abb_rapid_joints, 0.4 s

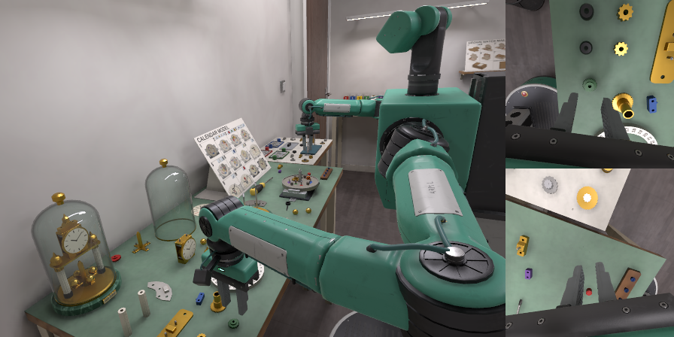R joints 59 77 -55 109 -95 97 -91, 499 -472 955, 0 0 -100, -86 -50 0, 18. L joints 109 97 -117 120 -95 84 -75, 388 516 901, 0 -1 -100, 99 -15 0, 34. Torso joints 607. Base. Camera 110 935 1383, 42 -84 -34, -90 -42 -7
T_ROB_R: MoveAbsJ [59.0,77.0,-54.8,109.0,-95.0,96.5,-90.7], vmax, fine, tool0;
T_ROB_R: g_MoveTo 17.7;
T_ROB_L: MoveAbsJ [109.1,97.4,-116.8,120.4,-95.4,84.2,-75.1], vmax, fine, tool0;
T_ROB_L: g_MoveTo 34.2;
Set_torso [607.1];
Set_base [0.0,0.0,0.0];

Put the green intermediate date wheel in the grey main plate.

T_ROB_L: MoveAbsJ [107.8,97.9,-117.5,119.1,-96.6,82.4,-76.8], vmax, fine, tool0;
Set_base [0.0,0.1,0.0];
